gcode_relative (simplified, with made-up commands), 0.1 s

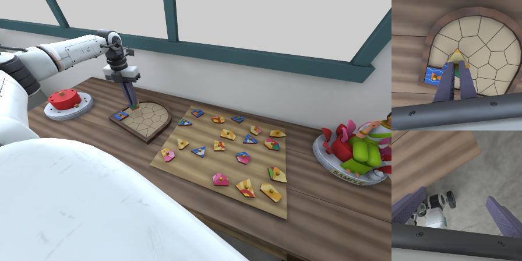R 321 -366 184, 0 0 -100, -42 -91 0, 128. L 424 620 83, 0 0 -100, 43 -90 0, 10. Base. Head 36 47. Camera 135 46 495, 55 40 -73, 58 -81 0

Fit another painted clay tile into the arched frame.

T2 G91 G1 X-3.6 Y10.3 Z-2.9 A0.0 B0.2 C4.0 S6.3
